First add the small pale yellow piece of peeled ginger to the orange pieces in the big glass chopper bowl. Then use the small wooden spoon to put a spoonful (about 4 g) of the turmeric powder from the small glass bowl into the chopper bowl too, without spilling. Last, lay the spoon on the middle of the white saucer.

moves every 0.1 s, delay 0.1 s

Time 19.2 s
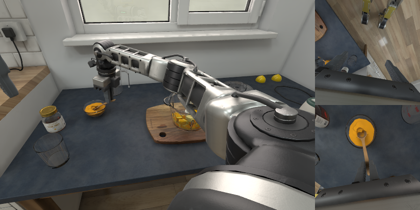C535 R450592389485599507536499593012e517544348 L446524280500600500441500419110e418486216

R503510498506500517500
R503509499506500517500
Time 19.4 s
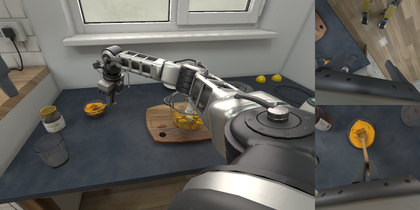C535 R450594388473596511536499593012e526547349 L446524280500600500441500419110e418486216

R503508499506500517500
R503505499506500518500
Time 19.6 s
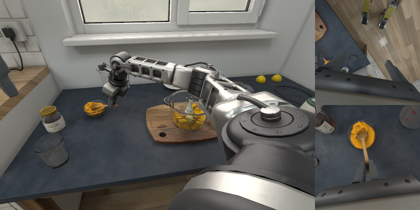C535 R451596388461591516536499593012e535549348 L446524280500600500441500419110e418486216

R503502499506500518500
R502501499506499517500
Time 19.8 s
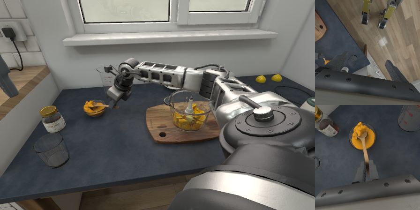C535 R452597388450584520536500593012e543549347 L446524280500600500441500419110e418486216

R502501499506499516500
R501501500505500513500
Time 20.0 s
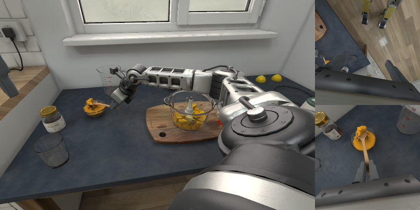C535 R452597387440576523535500594012e550549346 L446524280500600500441500419110e418486216

R500500500503500509500
R499500500501500505500
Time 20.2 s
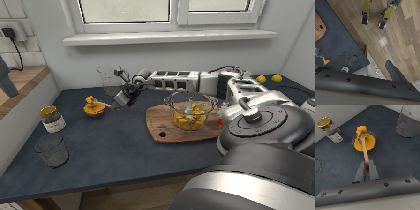C535 R453597388433570526535500593012e554549345 L446524280500600500441500419110e418486216

hold
hold
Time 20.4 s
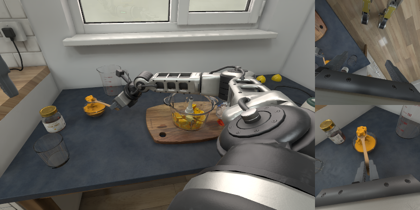C535 R452597387431568526535500594012e555549344 L446524280500600500441500419110e418486216

hold
hold
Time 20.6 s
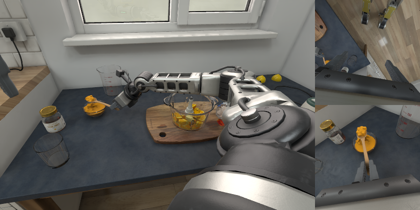C535 R452597387431568526535500594012e555549344 L446524280500600500441500419110e418486216

R500500500
hold
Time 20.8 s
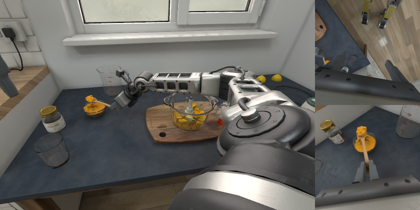C535 R452597388431568526535500594012e555549344 L446524280500600500441500419110e418486216

R501499500
R505497498500502500500
R510494495500505500500
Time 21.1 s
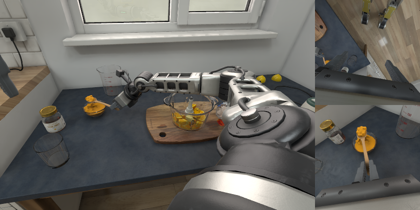C535 R452597387431568526535500594012e556549344 L446524280500600500441500419110e418486216

R517489491500508500500
R523484488500510500500
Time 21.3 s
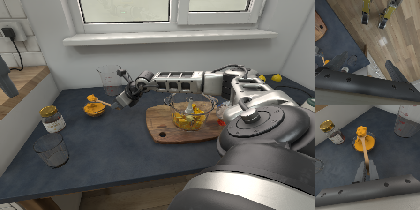C535 R455596387432568528539500592012e558547344 L446524280500600500441500419110e418486216

R527481486499512500500
R528481486499513499500
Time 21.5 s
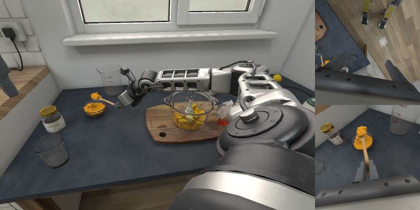C535 R459593384434568533545500589011e563543343 L446524280500600500441500419110e418486216

R527481487499514499500
R527482487499514500500
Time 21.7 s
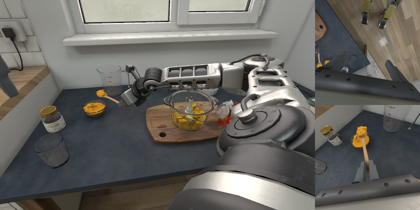C535 R466588381438568539554500584011e568538340 L446524280500600500441500419110e418486216

R526482487499514500500
R526482487499514500500
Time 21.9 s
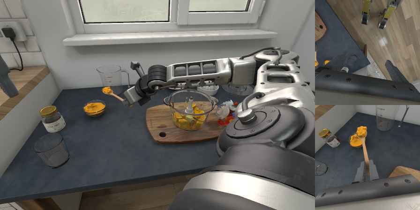C535 R471584378443569545563501578011e572534338 L446524280500600500441500419110e418486216

R526484487499515500500
R527487486499516499500e512489490
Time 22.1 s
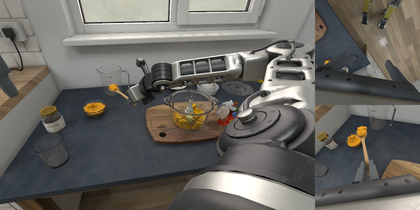C535 R477580375448569550570501571011e576529336 L446524280500600500441500419110e418486216

R527489486499517499500
R527491487499518500500
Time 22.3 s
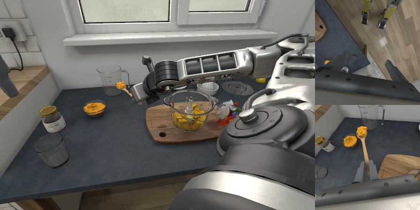C535 R483578372455569556578501562011e579527333 L446524280500600500441500419110e418486216

R526495488499519500500
R524498489499519499500
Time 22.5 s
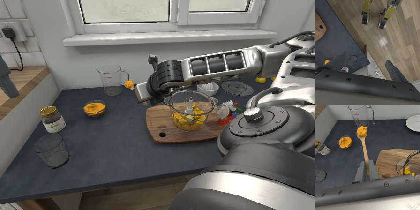C535 R489576369463570561586502551011e581525331 L446524280500600500441500419110e418486216

R523500490499520499500
R522501491499520500500
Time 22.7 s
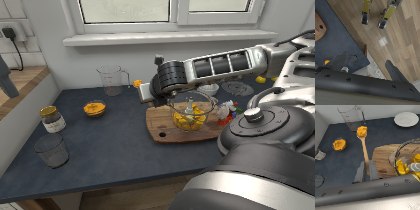C535 R494575367472570565592501538011e581524331 L446524280500600500441500419110e418486216

R522501492499519500500
R522501494498519499500
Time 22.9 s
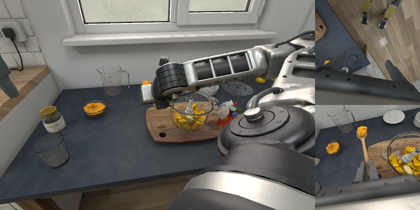C535 R499575365482571568597502524011e580525332 L446524280500600500441500419110e418486216

R522502496498519499500
R522502496499520499500
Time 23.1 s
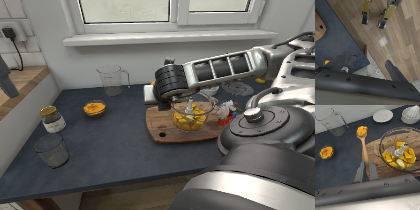C535 R504575363492572569599502510011e580526332 L446524280500600500441500419110e418486216

R522501497499520499500
R521501498499519499500
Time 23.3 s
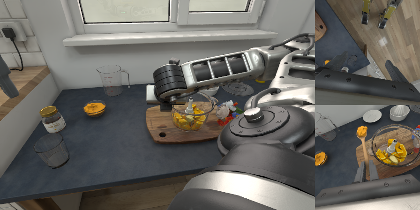C535 R509576362503572569600501495011e578527333 L446524280500600500441500419110e418486216

R520500500498518501500
R518499501496517503500
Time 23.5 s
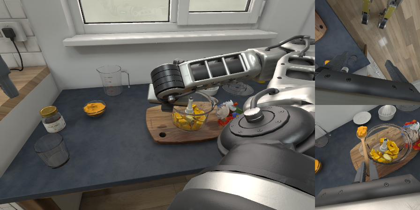C535 R513576362513573567598501481011e578528334 L446524280500600500441500419110e418486216

R512495502494514508500
R505492503492509512500
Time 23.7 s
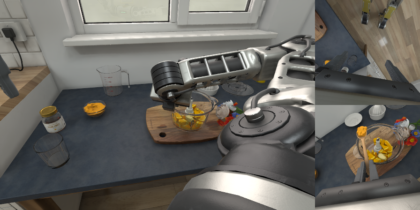C535 R517576362520575563595502468011e578527334 L446524280500600500441500419110e418486216

R501490503490506515500
R500489503490504516500
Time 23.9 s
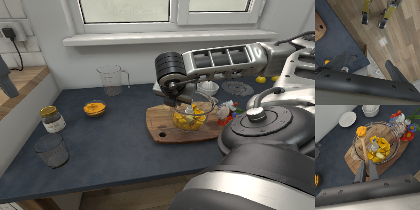C535 R519574363517580557592508461011e581525331 L446524280500600500441500419110e418486216

R500489503490504517500
R501490504491504517500e517497479
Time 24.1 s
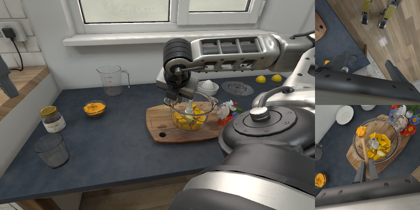C535 R519572363509586550589516456011e585522326 L446524280500600500441500419110e418486216

R502491505491503516500e515498480
R502491505491503517500e515498479
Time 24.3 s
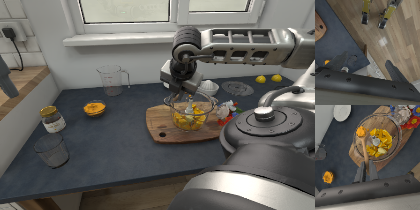C535 R519569364500590544585524452011e589521322 L446524280500600500441500419110e418486216

R504491505492504517500
R505491505492504517500
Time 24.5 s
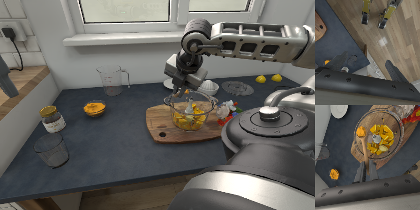C535 R519567365489592538580531449011e592520317 L446524280500600500441500419110e418486216

R506491505492504517500
R506491505492504517500
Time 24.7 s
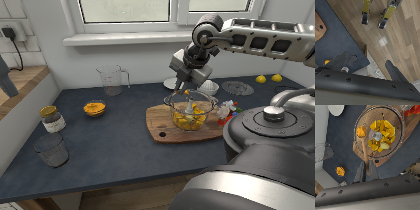C535 R520565366478592533574537444011e595520313 L446524280500600500441500419110e418486216

R507491505492504517500
R509491506493504517500
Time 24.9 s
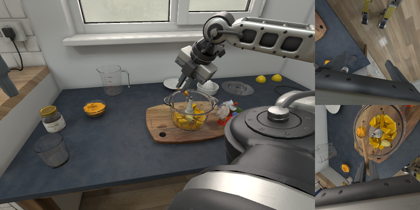C535 R522563367467590528567543440011e597521309 L446524280500600500441500419110e418486216

R509492506493504517500
R509493505493504517500
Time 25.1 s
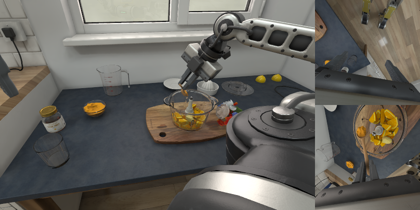C535 R524561369457587524559548435011e599523306 L446524280500600500441500419110e418486216

R510494505494504517500e507518488
R511494505494503518500e506519489
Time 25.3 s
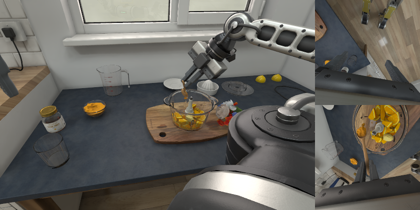C535 R526560370446582521551551431011e601525303 L446524280500600500441500419110e418486216

R512495505494503518500e505516489
R512497504494504518500e504516491
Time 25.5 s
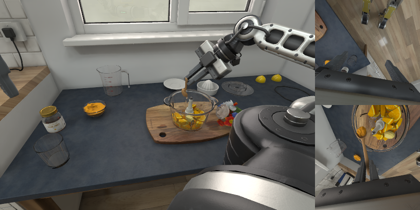C535 R528559371436574519542555427011e602529301 L446524280500600500441500419110e418486216

R512498504494504518500e503521490
R512498504495504518500
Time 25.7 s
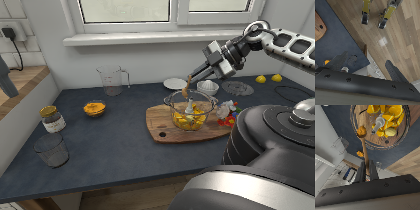C535 R531558372427566518532556424011e603533298 L446524280500600500441500419110e418486216

R512500503495504518500
R512501503495504518500
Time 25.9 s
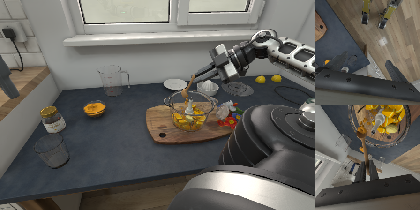C535 R533558373419556518522557421011e603538296 L446525280500600500441500419110e418486216

R512501503496504518500
R512502502496504518500
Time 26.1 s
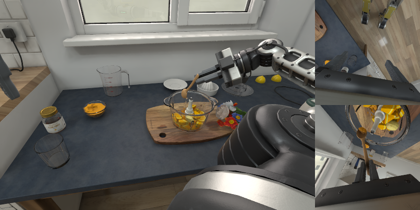C535 R536558373413545519511556418011e604543294 L446525280500600500441500419110e418486216

R512504501496504518500
R511505501496503518500
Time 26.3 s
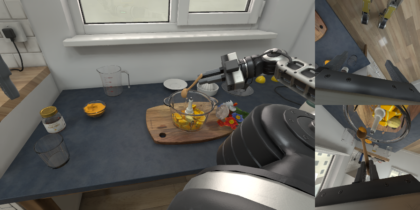C535 R538558374408533520501554416011e603547292 L446525280500600500441500419110e418486216

R509504501497503514500
R506503501498502510500
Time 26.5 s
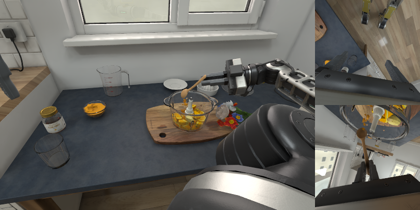C535 R541560374405521522492551415011e602553291 L446525280500600500441500419110e418486216

R503501500499501505500
hold
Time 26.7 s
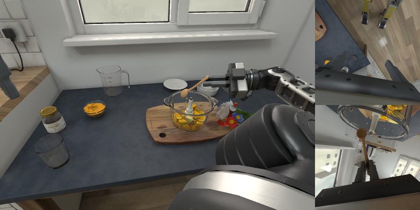C535 R542560374404514523486549414011e602556290 L446525280500600500441500419110e418486216

R500500500
hold
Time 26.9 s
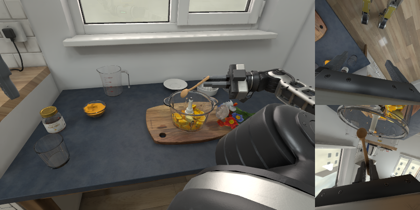C535 R543560374404512523485549414012e602556289 L446525280500600500441500419110e418486216

hold
hold
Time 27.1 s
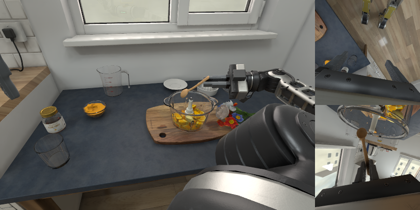C535 R543560374404512523485549414012e602556289 L446525280500600500441500419110e418486216

R498497501502499497500
R496494502504499493500e502493505
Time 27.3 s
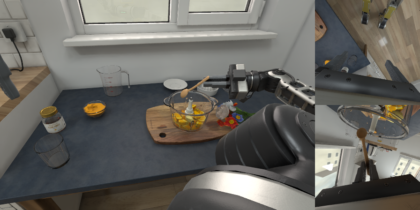C535 R543560374404513523485549414012e602556289 L446525280500600500441500419110e418486216

R493490504505498489500e502488509
R491487506507497486500
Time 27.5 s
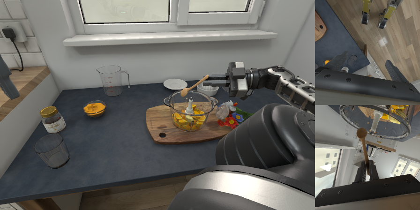C535 R542559375404517523489552415012e602554290 L446525280500600500441500419110e418486216

R490487506508496484500
R490488506508497484500
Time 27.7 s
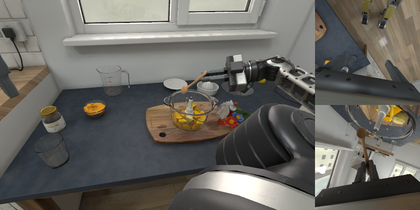C535 R540556376406525522496557418012e602550293 L446524280500600500441500419110e418486216

R490488506508497484500
R490489507508497484500
